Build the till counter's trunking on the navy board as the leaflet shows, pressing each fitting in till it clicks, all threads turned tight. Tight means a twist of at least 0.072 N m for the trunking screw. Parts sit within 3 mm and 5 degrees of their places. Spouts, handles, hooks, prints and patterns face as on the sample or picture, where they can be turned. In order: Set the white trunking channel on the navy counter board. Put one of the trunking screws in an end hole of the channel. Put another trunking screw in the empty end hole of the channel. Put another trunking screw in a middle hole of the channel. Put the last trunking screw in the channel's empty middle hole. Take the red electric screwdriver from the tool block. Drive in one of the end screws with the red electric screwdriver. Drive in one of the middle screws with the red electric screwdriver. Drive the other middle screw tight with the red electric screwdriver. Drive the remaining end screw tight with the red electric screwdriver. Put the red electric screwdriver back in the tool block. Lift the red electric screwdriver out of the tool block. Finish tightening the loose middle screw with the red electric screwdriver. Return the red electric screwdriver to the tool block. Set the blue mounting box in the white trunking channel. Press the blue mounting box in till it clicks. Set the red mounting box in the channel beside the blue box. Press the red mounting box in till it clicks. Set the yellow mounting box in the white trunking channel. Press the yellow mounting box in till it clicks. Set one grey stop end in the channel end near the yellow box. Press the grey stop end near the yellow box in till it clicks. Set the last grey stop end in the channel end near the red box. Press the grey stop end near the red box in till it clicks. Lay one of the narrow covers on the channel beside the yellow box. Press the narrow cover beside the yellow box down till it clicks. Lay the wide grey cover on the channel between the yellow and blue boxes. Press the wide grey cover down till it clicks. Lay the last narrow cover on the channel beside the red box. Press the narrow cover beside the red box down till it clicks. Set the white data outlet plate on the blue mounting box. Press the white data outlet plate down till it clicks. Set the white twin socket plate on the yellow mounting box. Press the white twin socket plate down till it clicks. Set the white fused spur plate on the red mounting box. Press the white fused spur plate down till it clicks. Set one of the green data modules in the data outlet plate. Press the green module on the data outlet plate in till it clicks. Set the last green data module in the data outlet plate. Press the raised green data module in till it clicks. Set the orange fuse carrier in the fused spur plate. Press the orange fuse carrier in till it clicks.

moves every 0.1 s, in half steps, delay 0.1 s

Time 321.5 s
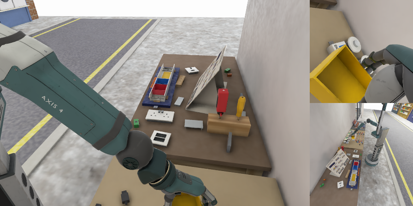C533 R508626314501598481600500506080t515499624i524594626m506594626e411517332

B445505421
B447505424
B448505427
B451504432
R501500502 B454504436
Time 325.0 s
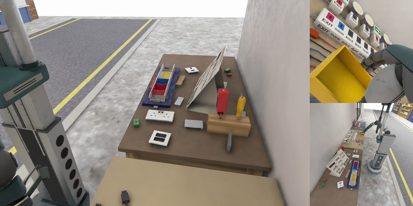C533 R441626293489598485582501443080t516499624i524594626m506594626e376517363

B459499513
B455498514
B451498514
B448498512
B445498511
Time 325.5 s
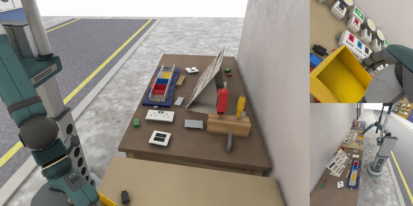C533 R452627320489598484584501446080t516499624i524594626m506594626e384517387

B442498511
B438498511
B436498510
B434498510
B432498509
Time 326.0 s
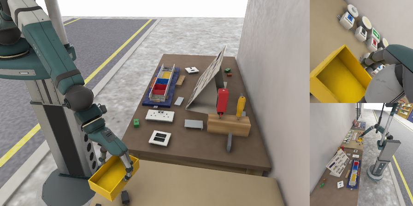C533 R464626358490598484587501450080t516499624i524594626m506594626e393517421

B430498509
B427498509
B426498510
B425499510
B425499510
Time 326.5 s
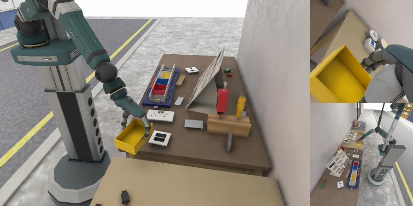C533 R476626402491598483589501454080t516499624i524594626m506594626e402517461

B425499511
B424499512
B424499512
B424499512
B425499512
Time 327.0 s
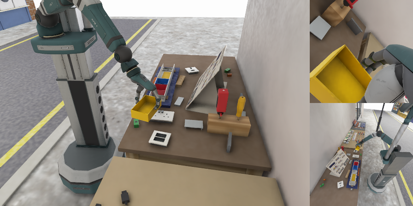C533 R487626453492598483591500459080t516499624i524594626m506594626e410517513

B425499512
B427499512
B428499511
B431499511
B432499511
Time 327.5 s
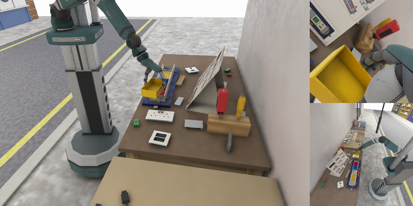C533 R493626495492598482593500463080t516499624i524594626m506594626e415517547

B434499510
B437499510
B440499509
B442499509
B446499508
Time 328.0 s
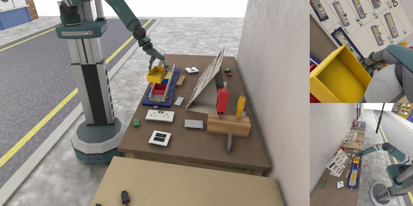C533 R499626535493598482594500466080t516499624i524594626m506594626e418517585

Rt499512501 B449499507
B453499506
B456500505
B460500504
B464500504
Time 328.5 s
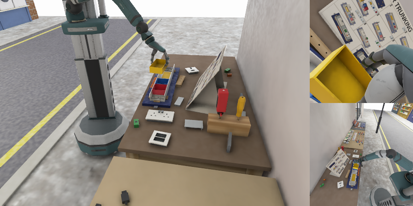C533 R501626565494598482595500469079t515500624i524594626m506594626e419517614

B468500505
B473500504
B477500503
B482500502
B486500502
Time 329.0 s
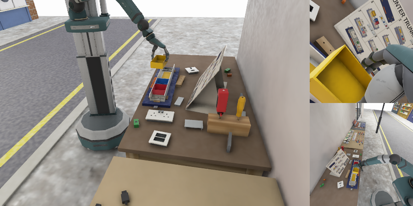C533 R502626583494598482596500471079t515500624i524594626m506594626e419517632

B491500503
B495500503
hold
hold
R501500501 B500500500
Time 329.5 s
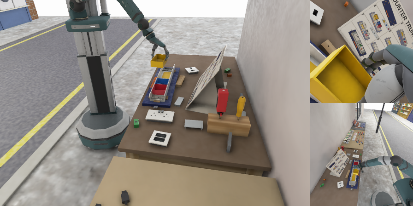C533 R502626587494598482596500471079t515500624i524594626m506594626e419517636

R508510511500498500500
R518524524500496500500
R529540536500492500500t501511501i499495501
R538550544500492500500
R541550547501492499500
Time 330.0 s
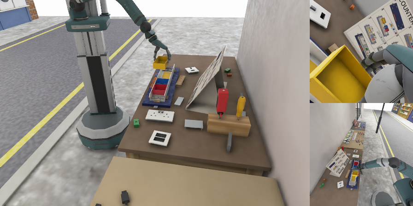C533 R508634594495598482597501476080t516500625i523594626m506594626e423524638

R536544543499492499500
R528536534499492499500
R520526526
R510514516501498499500
R504504507
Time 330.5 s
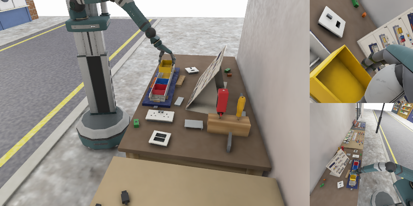C533 R515643602496598482598500481080t516500625i523594626m506594626e427532641

hold
hold
hold
R497502500
R496504499
R496508499
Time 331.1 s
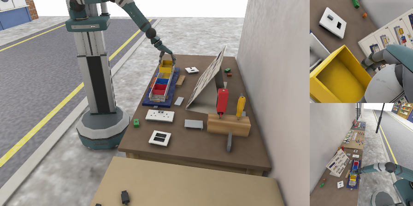C533 R515644602496598482598500481080t516500625i523594626m506594626e428533642

R497508500
R499508501
R500508500
R500508500
R500508500
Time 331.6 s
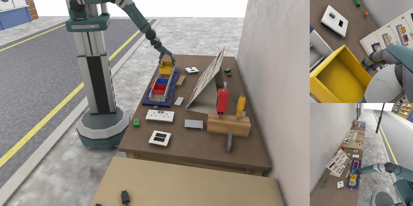C533 R515646602496598482598500481080t516500625i523594626m506594626e428535641

hold
hold
hold
hold
R499510499
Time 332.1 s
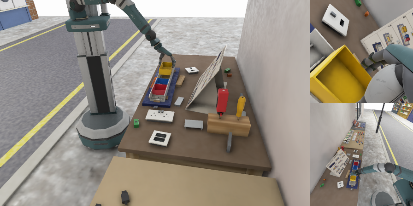C533 R515647602496598482598500481080t516500625i523594626m506594626e428536641

R499520499
R499524499t499511501i500495500
R500520500
R499510501
hold
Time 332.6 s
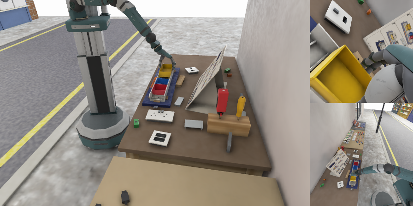C533 R515652602496598482598500480080t515499625i524594626m506594626e429540641

hold
hold
Rt500508501i500497501m500495500
Rt500503500i500499500m500498500
Rt500499500i500501500m500501500
Rt500497500i500503500m500503500
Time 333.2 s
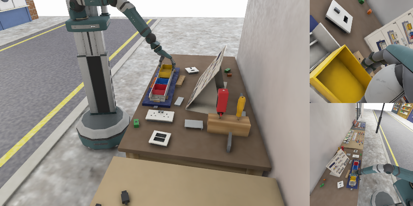C533 R515652602496598482598500480080t515499625i524594626m506594626e429540641

R499500499t500495500i500505500m500505500
Rm500505500
hold
R500500500500498500500t500499500i500501500
hold
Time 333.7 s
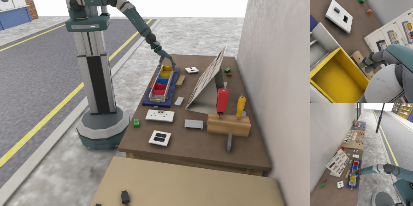C533 R515652602496598482598500480092t515493624i524600626m506600626e429540641

hold
R500488500500500500500t500506500i500495500m500495500
R500480500t500512500i500489500m500489500
R506484497503506497500t500511500i500490500m500489500
R513494493506510494500t500509500i500491500m500490500
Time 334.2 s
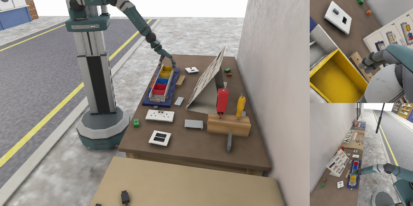C533 R515650602496598481598500481081t515499625i524595626m506595626e428539641

R520498489507514493500t500503500i500499500m500498500
R520500489509514492500t500503500i500498500m500497500
R520500489509514492500t500501500i500501500
R520500489509514492500t500506500i500498500m500496499
R520508489509514492500t500501500i500501500m500499500
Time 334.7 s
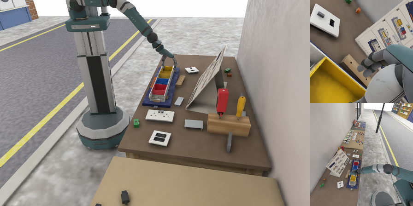C533 R520649600501599488595496470065t516507625i524588626m506586626e429543640

R518516490507512490500t500505500i500498500m500497500
R510534496t500498500m500501500
R501546499501502499500
R500542500
R500532500
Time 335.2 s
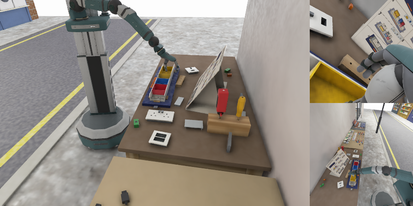C533 R523656598505600493592493461061t515509625i524586626m506585625e429553640

R499522501
R500516500
R500516500
R497522500t500501500
R497526500
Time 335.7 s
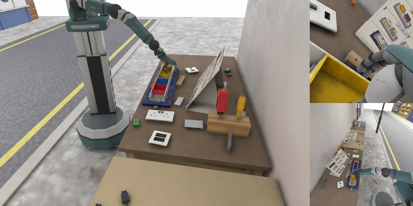C533 R524661598505600493592493461063t515507625i524586626m506585625e428560640

R496530501
R496532501t500502500
Rt500502500
hold
hold
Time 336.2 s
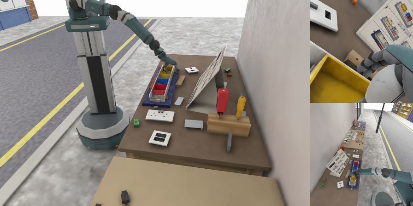C533 R524661598504600494592494461063t515507624i524586626m506585625e428562640

R497534500t501502501
R497538500497500494500
R496542501t501503501
R496546501t501504501
R494548500
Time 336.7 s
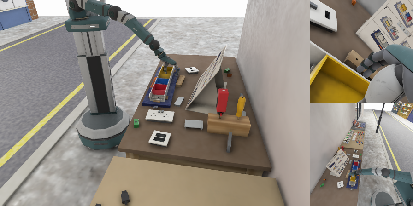C533 R524661598504600494592494461064t514506624i524586626m506585625e428563640

Rt502505501
hold
hold
R496524501t502506502
R494498500t501510501i500496500m500494500
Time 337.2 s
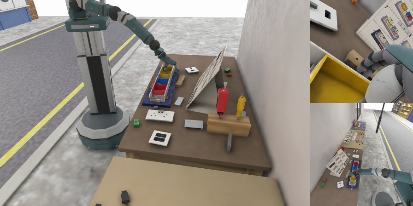C533 R524661598503600494592495461063t515508624i524586626m506585625e428563640

R494460494497500494500t500512500i500490499m500488500
R487424484497502494500t500509499i500490499m500488500
R468420461497506497500t500503500i500490500m500495500
R450442440497508500500t500503500i500496500m500496500
R440468424497510503500i500496500
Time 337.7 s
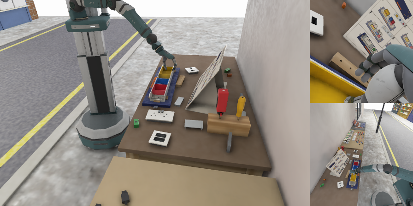C533 R519648592505600492591492458040t515519625i524574625m506574625e428545638

R436480420497512503500t500501500i500499500m500499500
R433486420497512503500t500505499i500496500m500497499
R433486417497512503500t500503500i500499500m500499500
R433488417499512504500t500501500m501500500
R434486416499512504500i500501500
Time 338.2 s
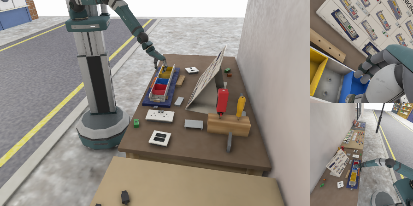C533 R502643571502599490586493449032t515524624i524570625m506570625e421535628

R433486417497512503500m500501500
R432486419497512503500
R433486417497512503500
R432486416499512504500
R429486419499512504500
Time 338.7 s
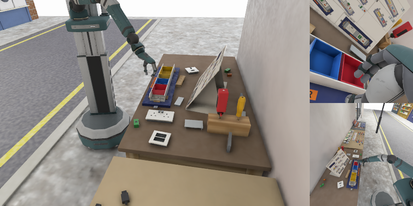C533 R484639549498599488580494440034t515523624i524571625m506571625e412532619

R427486423497512503500
R420486430497512503500
R414486435499512504500
R410486445499512504500
R407486451499512504500
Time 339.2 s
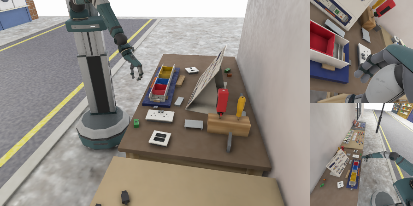C533 R463635531493599487573496431034t515523624i524571625m506571625e402530611

R404486454499512504500
R404486454499512504500
R404486454500512503500
R403486452500512503500
R403486452499512504500
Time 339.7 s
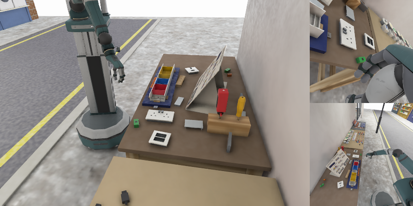C533 R438632518489599487564497424034t515523624i524571625m506571625e391525606

R404486454499512504500
R404486454500512503500
R406486452500512503500
R409486455500512503500
R417490461500510503500
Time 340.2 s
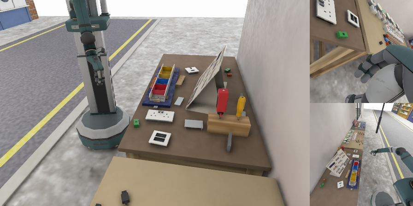C533 R411627505484598489554499416034t515523624i524571625m506571625e378523600

R432490468500508503500
R449492477500506503500
R470496487
hold
hold
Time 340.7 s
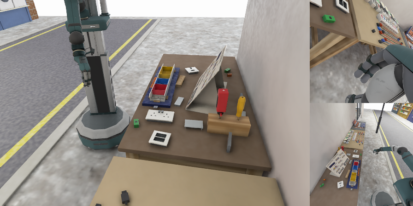C533 R400626500482598489551500414034t515523624i524571625m506571625e373523599

R499500499
hold
hold
B503500502
B509500506
B517500510
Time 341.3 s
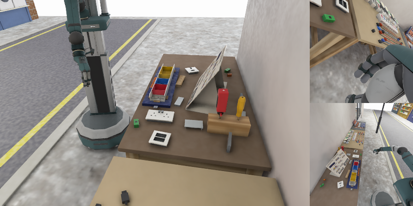C533 R400626499482598489551500414034t515523624i524571625m506571625e373524598

B524500514
B530501518
B536501523
R501500501 B542501525
R502502499 B548501527
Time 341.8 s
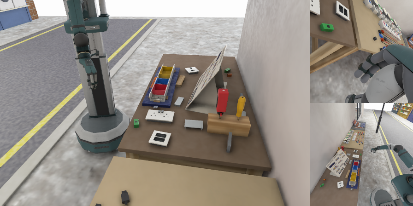C533 R412626489483598488556500417034t515523624i524571625m506571625e379524586

B553501531
B557502534
B561502537
R503500500 B564502537
B567502539
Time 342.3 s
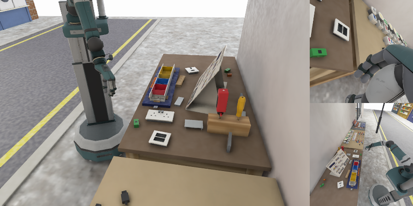C533 R439626469484598486565500424034t515523624i524571625m506571625e395524561

B570503541
B572503543
B573503542
B574503543
B573503543
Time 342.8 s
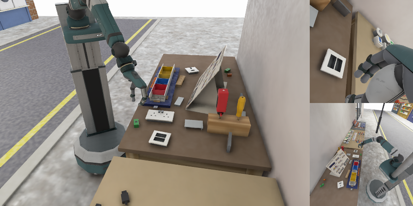C533 R482626446487598484577500436034t515523624i524571625m506571625e426524527

B572503542
B571503541
B569503540
B566503538
B562502535
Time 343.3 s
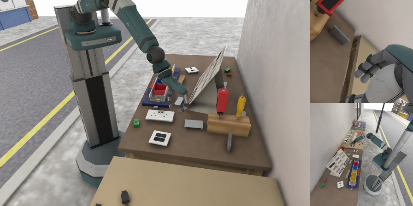C533 R521626433489598482586500448034t515523624i524571625m506571625e450524507

B558502533
B554502531
B550502529
B544502525
R498498500 B538501521
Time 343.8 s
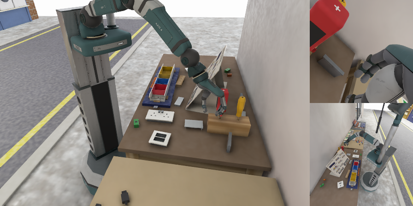C533 R556626426492598481591500460034t515523624i524571625m506571625e476524490

B531501516
R496498500 B525501514
B519501511
B512501507
hold
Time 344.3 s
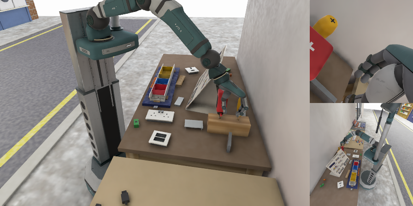C533 R574626423493598480594500465034t515523624i524571625m506571625e490524483

hold
hold
R500500500
hold
hold
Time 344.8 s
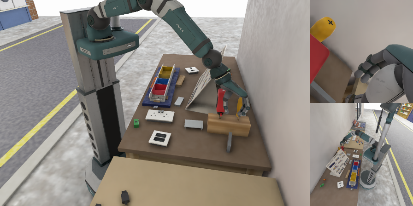C533 R575626423493598480594500466034t515523624i524571625m506571625e491524482

hold
hold
hold
hold
R500516498 B500500500
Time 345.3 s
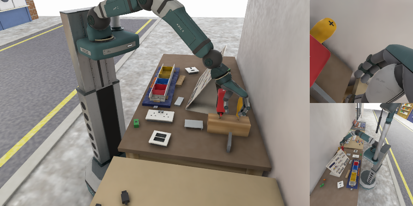C533 R575626423493598480594500466034t515523624i524571625m506571625e491524482

R501534494
R503556490500502500500
R503568488
R503568488
R503560490
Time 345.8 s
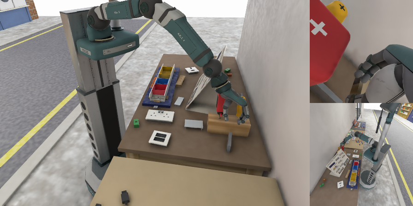C533 R576637422493598481594500465034t515523624i524571625m506571625e493533480

R501550492500502500500
R500538494
R500520498
R500506500
hold
